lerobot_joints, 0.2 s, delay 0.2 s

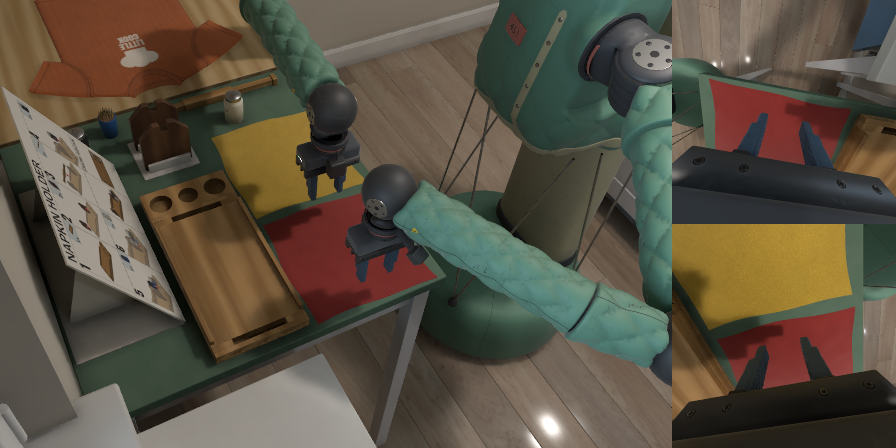R joints 88 23 -87 109 88 -92 -2, 664 81 70, 0 0 -100, -100 3 0, 45. L joints 74 59 -71 119 85 -99 -33, 670 289 70, 0 0 -100, 100 -3 0, 45. Torso joints 531. Base. Camera 1145 902 1129, -34 -54 -77, -88 46 6
{"right_j1.pos": 88.0, "right_j2.pos": 22.7, "right_j3.pos": -87.3, "right_j4.pos": 109.0, "right_j5.pos": 88.2, "right_j6.pos": -92.3, "right_j7.pos": -1.9, "right_grip.pos": 41, "left_j1.pos": 74.4, "left_j2.pos": 59.0, "left_j3.pos": -70.7, "left_j4.pos": 119.3, "left_j5.pos": 85.1, "left_j6.pos": -98.8, "left_j7.pos": -33.3, "left_grip.pos": 41, "t1.pos": 531.1, "forward.pos": 0.0, "left.pos": 0.0, "turn_left.pos": 0.0}

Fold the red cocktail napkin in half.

{"right_j1.pos": 85.2, "right_j2.pos": 22.9, "right_j3.pos": -89.1, "right_j4.pos": 109.0, "right_j5.pos": 84.9, "right_j6.pos": -90.4, "right_j7.pos": -2.5, "right_grip.pos": 41, "left_j1.pos": 71.2, "left_j2.pos": 59.4, "left_j3.pos": -71.9, "left_j4.pos": 119.5, "left_j5.pos": 81.8, "left_j6.pos": -96.0, "left_j7.pos": -33.7, "left_grip.pos": 41, "t1.pos": 531.1, "forward.pos": 0.0, "left.pos": 0.2, "turn_left.pos": 0.0}
